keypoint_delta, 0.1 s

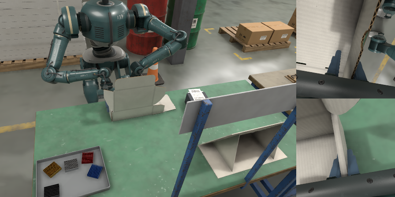R -142 870 898, 17 84 -51, -94 -1 -33, 9. L -4 872 1025, 1 100 -1, -32 1 95, 22. Base. Camera 1679, 6 65 76, 100 -9 0

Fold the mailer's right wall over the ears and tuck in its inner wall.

R500500500491500497508500503 L509471504499500499500500499 B500500500
